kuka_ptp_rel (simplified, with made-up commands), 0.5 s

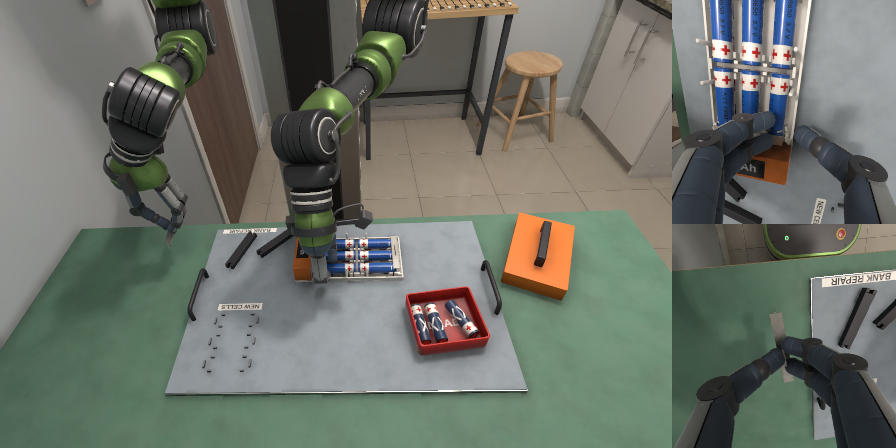R joints -8 -7 106 -36 -101 -89, 416 -227 96, 0 9 -100, -1 100 9, 0, tips 0 -7 145, 12 6 146, -12 8 147. L joints -25 4 87 -16 -64 -152, 483 57 48, -16 4 -99, 99 0 -16, 18, tips 0 18 145, 12 -17 146, -12 -17 146. Torso joints 765. Base. Camera 923 120 574, -71 -6 -70, -3 100 -6

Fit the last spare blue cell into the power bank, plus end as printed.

R: PTP_REL {A1 -18.27, A2 4.82, A3 -4.55, A4 2.60, A5 -7.43, A6 19.27}
R: SET_middle({middle_x 0.0, middle_y -1.0, middle_z -0.1})
L: PTP_REL {A1 6.44, A2 -4.30, A3 8.60, A4 -1.21, A5 -4.15, A6 2.13}
